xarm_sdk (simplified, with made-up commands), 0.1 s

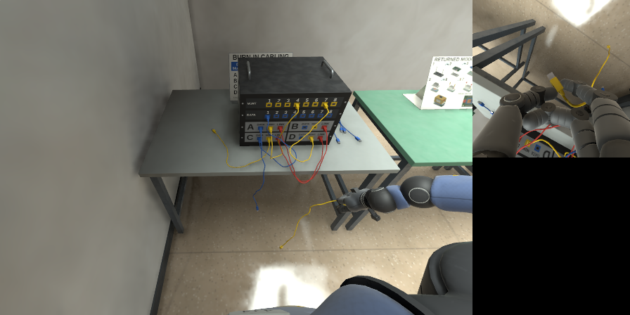R 482 -601 799, 50 -19 -85, -17 94 -31, 0, tips 0 0 168, 15 25 176, -15 -24 120. Base. Head -14 46. Camera 130 -29 1570, 67 -16 -72, -24 -97 -1
arm.set_servo_cartesian([481.7, -601.2, 798.6, -159.8, 25.8, -160.9])
arm.set_gripper_position(0)
arm.move_thumb(0.0, 0.3, 168.0)
arm.move_index(15.2, 25.0, 176.4)
arm.move_middle(-15.2, -24.2, 119.8)
base.move(0.0, 0.0, 0.0)
head.move(-13.7, 46.2)

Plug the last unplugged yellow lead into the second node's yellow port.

arm.set_servo_cartesian([482.1, -600.8, 853.5, -157.1, 26.7, -155.7])
arm.move_thumb(0.0, 15.2, 157.3)
arm.move_index(15.2, 0.7, 166.9)
arm.move_middle(-15.2, -25.2, 118.7)
head.move(-13.6, 46.2)
